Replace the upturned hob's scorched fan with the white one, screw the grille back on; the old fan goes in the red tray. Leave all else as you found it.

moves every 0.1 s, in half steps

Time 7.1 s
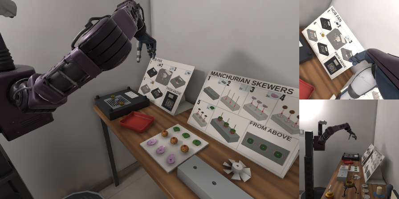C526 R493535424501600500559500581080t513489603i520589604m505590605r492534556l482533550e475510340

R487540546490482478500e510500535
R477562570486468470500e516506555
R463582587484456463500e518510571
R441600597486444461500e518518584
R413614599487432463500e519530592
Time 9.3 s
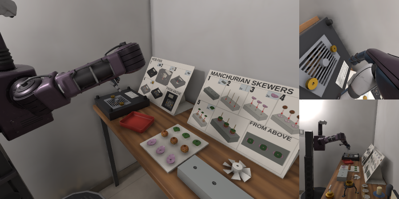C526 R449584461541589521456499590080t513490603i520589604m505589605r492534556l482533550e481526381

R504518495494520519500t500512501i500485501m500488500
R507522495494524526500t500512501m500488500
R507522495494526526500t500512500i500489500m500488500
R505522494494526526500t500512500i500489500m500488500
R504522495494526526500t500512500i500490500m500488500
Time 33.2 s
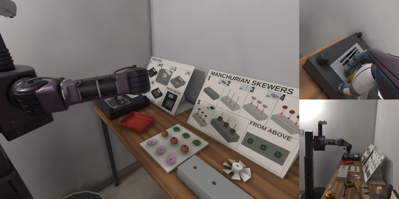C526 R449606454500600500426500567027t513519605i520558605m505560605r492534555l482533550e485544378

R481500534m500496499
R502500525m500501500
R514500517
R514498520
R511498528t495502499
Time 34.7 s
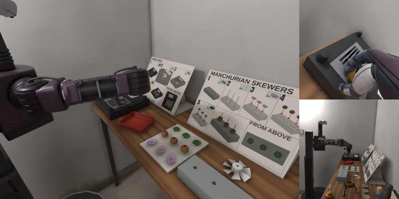C526 R451606453500600500426500567029t512519604i520557605m505564606r492534555l482533550e486545377

R470500527i500502500m500492498e491492532
R481500534
R503498524m500500501
R514498517
R516498521
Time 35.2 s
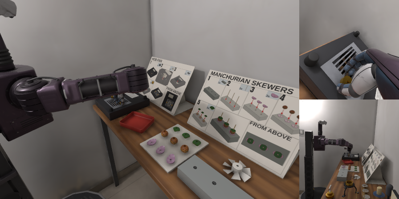C526 R450606459500600500426500567030t516516605i520560605m505559605r492534555l482533550e484545383

R511500528t496503500m500501500
R511500528t495505500
R523500507t495508500
R534498482t498508499
R517498470t500503499
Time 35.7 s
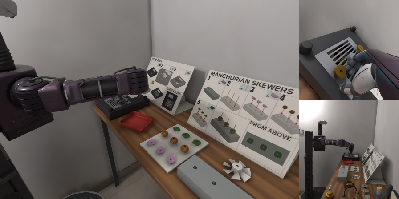C526 R456605460500600500426500567027t511521604i520561605m505560605r492534555l482533550e484547383

R491498474t501499500
R477500475t502498500i500496500e504486483
R476500472i500494500
R480500468i500493500
R482500469i500495499m501496499
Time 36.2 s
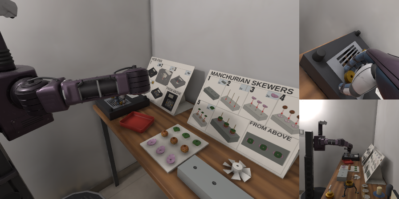C526 R452605454500600501426500567030t513519604i520558606m505566606r492534555l482533550e485545378

R475500495i500499499m501493498
R470500527i500502500m500492498
R480500536
R502500525m500500501
R514498517
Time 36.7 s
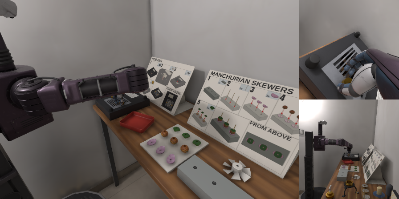C526 R449606458500600500426500567029t516518605i520560605m505558605r492534555l482533550e484545382

R516498519t497501500
R517498523t495502500m500501500
R516500519t494504500
R505500497t494507499
R494498474e508492475
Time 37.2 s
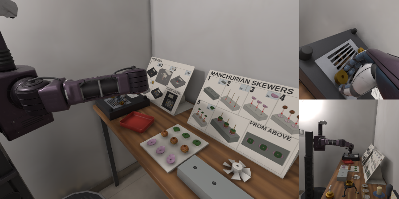C526 R452606460500600500426500567028t510519605i520560605m505560605r492534555l482533550e484547384

R494496474t499504499e506486481
R495498488e502492491
Rt502500500e501502496
Rt502498501
Rt503498501
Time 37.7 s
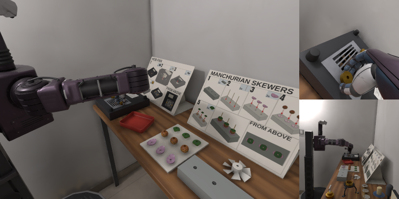C526 R452606458500600500426500567027t512520605i520560605m505560605r492534555l482533550e485545381

R497500500500502500500t501496500i500502500m500502500
R497500500500506500500
R499500502500520500500i500502500m500502500
R499500502500540500500
R496500502500552500500
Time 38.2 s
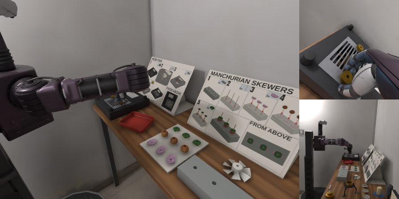C526 R452606458500600500441500581033t512516604i520562605m506562605r492534555l482533550e485543380

R496500502501552498500
R496498502500548500500e493458505
R497498500500546500500
R497500500500546500500
R497500500500546500500
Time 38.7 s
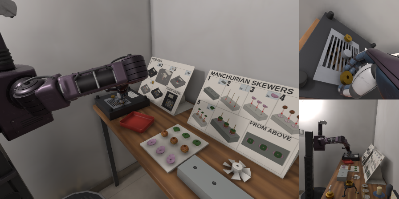C526 R452606458500600500479500598033t512516604i520562605m506562605r492534555l482533550e484535380

R497500500500552500500
R499498502500560500500
R499498502500572500500t500511500i500490500m500494500
R497498500501584498500
R497500500501594498500t500505500i500494500m500494500e479504558
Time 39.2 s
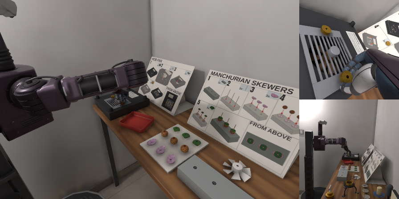C526 R452606458500600500541500591022t511522605i520556606m506557606r492534555l482533550e483541385

R496500502500600500500t501499500m500494500e460464581
R496500502500584500500t502504499i499496499m500498499e454448579
R497500500500550497500t502510497i499494498m500497498r500500499l500500498e466458550
R498498496498496499500t502515496i499493498m499495497r500500497
R500498497498440499500l501500498
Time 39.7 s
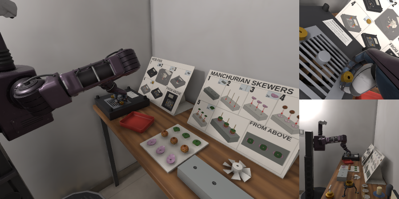C526 R452606459500600500572500570019t513523604i520553605m505557605r492534554l482533549e476533398

R500496497500406500500m499494498l501500498
R500494497500398500500t499513497m500494498r500500498
R501494498500406500500r500500498l500500498
R500494500500418500500t497512497r500500498l500500498e514492459
R500494500500430500500e511504472
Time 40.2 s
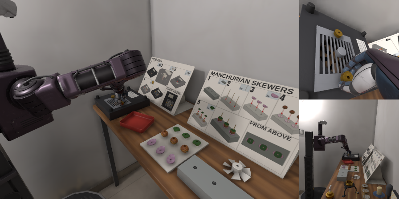C526 R452606458500600499499501600019t514523605i520554605m505556605r492534551l482533546e482532383

R502494501503440500500t496512496r500500498l500501498e508514481
R502494501503448500500e507516485
R500494503503452500500
R500494503502454501500r500501498l500501499
R500494503500452500500
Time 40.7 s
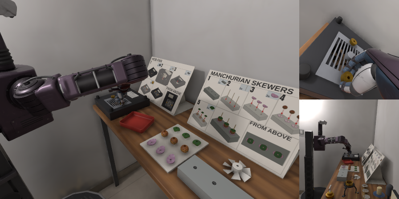C526 R452606458500600499456501590019t512523604i520553605m505556605r492534548l482534544e484535381

R500494503501446498500
R499494504503438500500
R499494504502428501500t497512497r499501499l500501499
R499494504502416501500
R499494504502406501500e482532555
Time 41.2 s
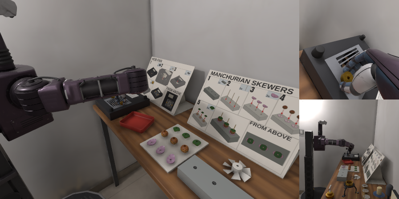C526 R452606457501600499412501547019t512523605i520553605m505556605r491535547l482535543e484547385

R498494506502398501500e469514573
R498492506502414501500
R495494506502454501500
hold
hold
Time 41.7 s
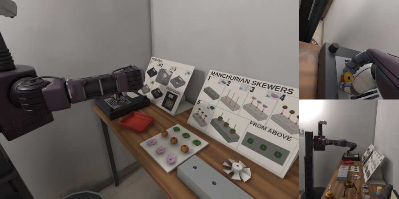C526 R452605458500600500400500501019t511522605i520553605m505556605r491535547l482535543e478549396

hold
R495484503
R492472503501504498500
R482472500501516498500e507470482
R472484492502530501500t501513496i499497499r500501500e513470472
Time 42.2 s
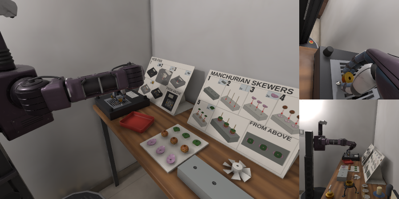C526 R450601458501600500400501509019t508523604i520552605m505557605r491535547l482535543e479546395

R468492488502538501500e516480466
R467496490502540501500t503512496
R465498491500540500500
R465500491500540500500
R464498490500540500500
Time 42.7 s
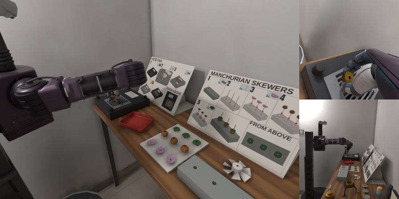C526 R442601455501600500410501543019t509524604i520553605m505557605r491536547l482535543e482541387

R464498490502538501500
R464498490502538501500e499462489
R464500490500540500500
R467502490500540500500t502511498i499495499m500492497
R467508490500538500500e489464507
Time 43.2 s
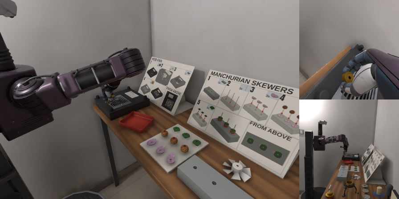C526 R433601453501600500430500572019t510523604i520553605m505557605r491536547l482535543e481531386

R471522491500532500500e495494509
R478536495499522502500e502522510
R488532498499512502500e505530507
R494518500e506524500
hold
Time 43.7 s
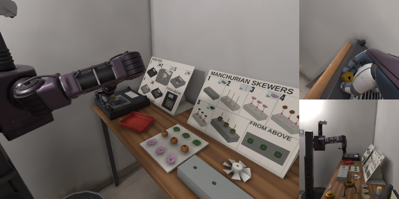C526 R430608452500600500441500581019t510523604i520552605m505557605r491536547l482535543e481534387

R498500499501500498500
Rt503512497
R497500500
hold
hold
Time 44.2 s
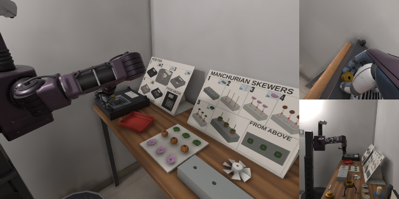C526 R430608452501600500441500580019t511523604i520552605m505556605r491536547l482535543e481534387

Rt501506499i500498500m500497499
Rt499500500i500499500m500500501
Rt500498500i500502500m500502500
Rt500496500i500505500m500504500
Rt501493500i500512500m500509500r500500501l500500501
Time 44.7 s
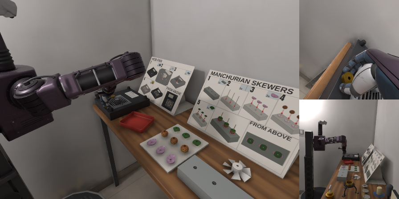C526 R430608452501600500441500580025t511520605i520555605m505560605r491536547l482535543e481534387

Rt502492500i500512500m500507500r500497503l501498504
Ri499511499m500503500r500498505l500499503
Rt501499500i499507499m500499500r500499503l501498504
Ri500502500r500500502l500500503
Ri500497501r500500502
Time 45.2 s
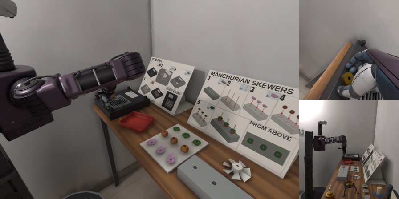C526 R430608452501600500441500580039t512514605i520568605m505564605r491534552l482534548e481534387

Rt500503500i500499501r500500504l500499503
Rt500507499i500498500m500497499r500500503l501499501
Rt501511498i500496499m500495499r500500499l501500499
Rt500498500i501497500m500501500r500500501l501500500
Rl500500501
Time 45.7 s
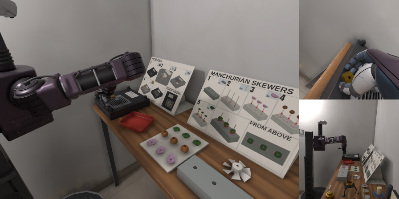C526 R430608452501600500441500580030t513520604i520563605m505562605r492534554l482533549e481534387

hold
R497496500500502500500
R497474503500510500500t500499500
R499450507500520500500
R498454514500528500500
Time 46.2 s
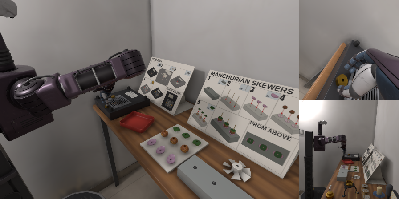C526 R430601453500600500449500586036t512515604i520563606m505564605r492534555l482533550e481532386

R500472521500534500500
R501490527500538500500
R499496528500538500500
R499498528500536500500
R499500528500538500500
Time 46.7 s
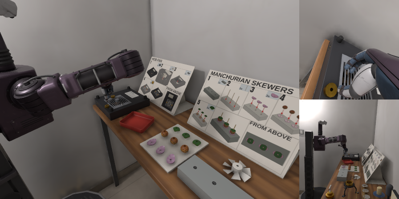C526 R431599460500600500480500598036t512515604i520563606m505564605r492534555l482533550e480533390

R499500528501538498500e487506531
R499500528501538498500e487504531
R498500527500536500500e481502534
R499502528500536500500
R499500528500538500500
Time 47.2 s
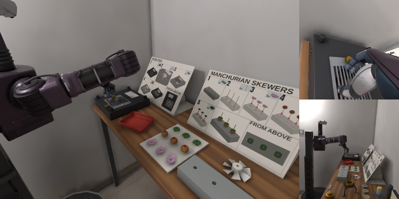C526 R431599467500600500513500599036t512515604i520563606m505564605r492534555l482533550e476534399

R501500527500538500500
R501500527501538498500
R499500528501536498500
R498500527500536500500e472498536
R498500527500538500500e463486540
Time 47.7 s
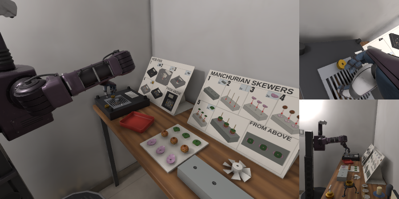C526 R432600475499600500546501589036t512515604i520563606m505564605r492534555l482533550e470535408

R498500527498536499500e459476539
R498500527498536499500e458478537
R499500528501538498500e455480538
R501500527501538498500e452476535
R501500527500536500500e450478534
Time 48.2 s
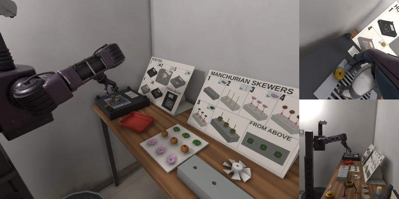C526 R433600482500600500573500569036t512515604i520563606m505564605r492534555l482533550e458530418

R499498526500534500500e453486531
R499498517500522500500e468492520
hold
hold
hold
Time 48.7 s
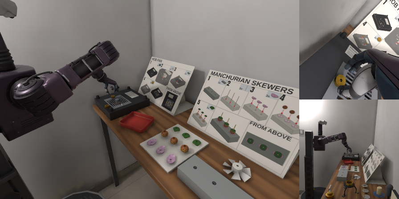C526 R433600485499600500581501559036t512515604i520563606m505564605r492534555l482533550e452527422

hold
hold
R498512499501500498500
R500524497
R498530496
R497524497
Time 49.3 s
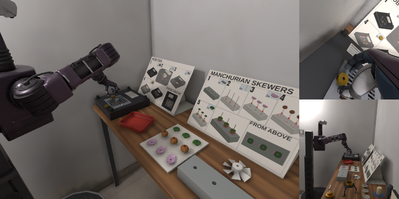C526 R433604485500600500581500559036t512515604i520563606m505564605r492534555l482533550e452530422

R497518500
R497510500
R498504499
hold
R498500499
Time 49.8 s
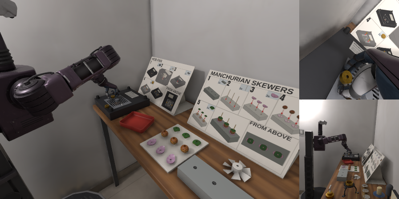C526 R433607485500600500581500559036t512515604i520563606m505564605r492534555l482533550e452532423

Rt500506500i499493500m500494500
Rt500512500i499488500m500488500
Rt500502500i500498500m500498500
Rt501508499i500496499m500497499r500500499l500500499
Rt501514496i499493497m500495497r500500497l500500498
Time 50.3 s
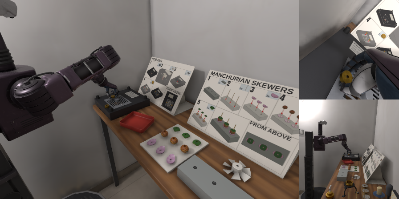C526 R433607485500600500581500559022t513522604i520557606m505557605r492534555l482533550e452532423

Rt502518494i499490497m500492497l501500498
Rl501500498
Rt501517495i499491498m500492498r500500498l501501498
Rr500500498
Rr500500498l500500498
Rr500500498l500500498
hold
R497498500498478499500t502517495r500501498l500500498
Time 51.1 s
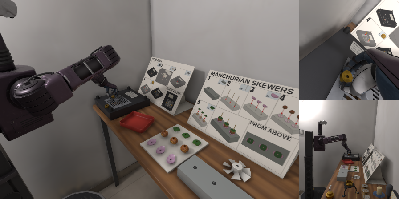C526 R433607485500600500581500559020t512523604i520556605m506556605r492534550l482534545e452532423

R497498500498436499500e544504469
R498498499500408500500e575528449
R500498497502396501500
R498498499502402501500r500501499l500501499
R498498499500414500500
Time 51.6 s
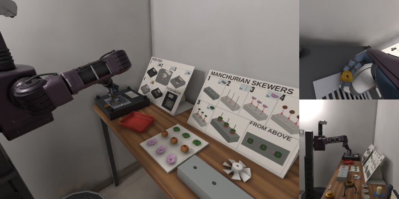C526 R433607485500600500520500598020t513523604i520556606m505556605r492535548l482534544e466536412

R497500500500426500500
R497500500500436500500e506488490
R497498500500446500500
R497498500500452500500
R497498500500454500500
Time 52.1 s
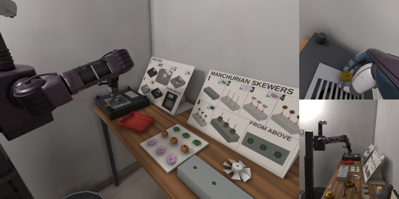C526 R433607485500600500466500594020t514523604i520555605m505556605r492535548l482534543e469535409

R497498500500454500500
R497500500501450498500
R498500499501448498500
R497498500500456500500
R497498500500476500500
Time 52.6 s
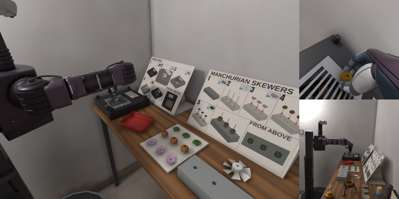C526 R433607485500600500431500572020t514523604i520556606m505556605r492535548l482534543e470547408

Rt499517495r500501499l500501500
hold
hold
Rt500509498i499495499m500497499
Rt501500500i500501500m500499500r500499500l500499500
Rt501498500i500502500m500502500
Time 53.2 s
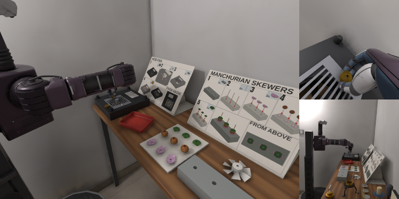C526 R433607485500600500428500570021t513522605i520556606m505556605r492536547l481535543e470548409

Rt501497500i500504500m500504500
R497500497
Ri500502500m500502500
Rt500499500r500500501l501499502
Rt499500500r500499505l501499503
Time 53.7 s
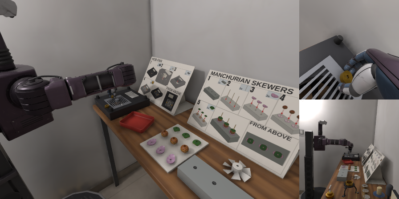C526 R433607485500600500428500570028t514519605i520560606m506560605r492535547l481534543e470548408

R488498498l501499505
R474498491
R474498494r500500502l500500503
R490500505r500500502
R506500518
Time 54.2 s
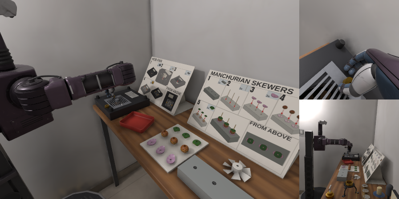C526 R430606484500600500428500570029t513518605i520560606m506560605r492534553l482533549e470547409

R513500522r500500502l500500501
R512500526
R509500529t494504499e483502520
R516500519t494507499
R531500492t496510499
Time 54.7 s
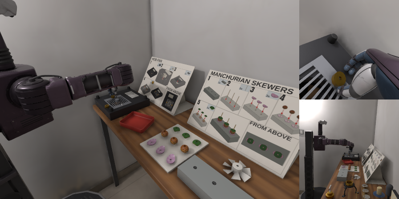C526 R433606490500600500428500570031t512516605i520560606m506560605r492534555l482533549e467549412

R529500472t499505499
R503498471t501500500
R481498476t502498500
R472500474i500495499
R478498471i500494499
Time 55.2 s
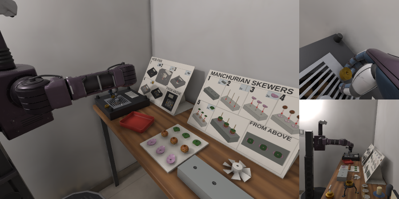C526 R434607484500600500428500570030t512519604i520563606m505561606r492534555l482533549e471548407

R483498467i499494499
R479500482i500497499m500495499
R470500514i500501500m500492498
R474500533m500493498
R494500529m500498500
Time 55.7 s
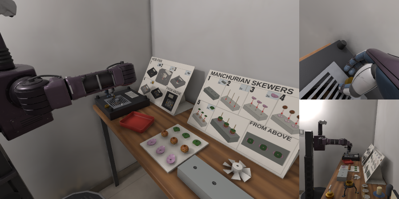C526 R429606483500600500428500570027t513519604i520559605m505558605r492534555l482533549e470547409

R511500518m500501500
R517498517t498502500m500502501
R513498524t496503500e488500514
R511500530
R516500519t494507499
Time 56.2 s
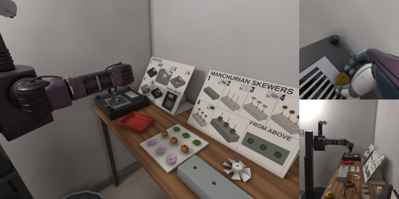C526 R433607488500600500428500570034t514513605i520559605m505560605r492534555l482533549e467549412

R531498492t496509499
R529498472t499505499
R503498471t501500500r500499501
R480498478t502498500
R472500474
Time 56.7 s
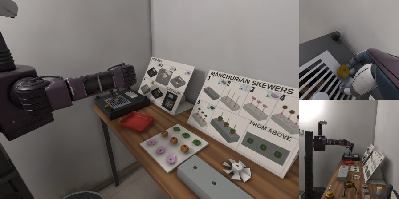C526 R436606485500600500428500570029t511520604i520564606m505560605r492534556l482533549e471549408

R476498469i500495500
R482498466i500495499
R479500482m500495498e501488498
R470500514i501500500m500492498e481494526
R476500535i500501500m500493498e473504535
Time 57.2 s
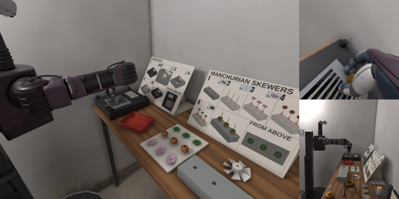C526 R430606481500600500428500570027t512519604i520558605m505560605r492533556l482533549e471546407

R495500530m500498500e483506520
R510498519m500501500e492506509
R516498519t498502500m500502501
R513500524t495503500
R511500530t494505499
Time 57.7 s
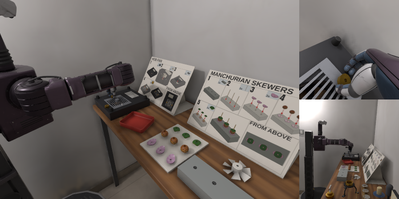C526 R432606487500600500428500570033t516513605i520559605m505560605r492533556l482533549e468548411

R516500519t494508499
R529498491t497509499
R527498471t500504500
R505498470t502500500
R481498476
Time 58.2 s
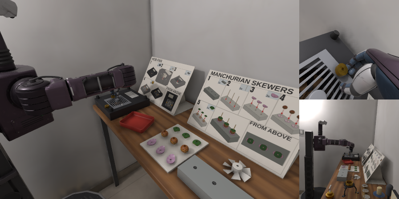C526 R437606486500600501428500570027t511521604i519563605m505560605r492533556l482533549e471549408

R472500474t502498500
R476500469
R483498467t500499500i500495500l500500501e511482483
R479500482m501495499
R470500514i500500501
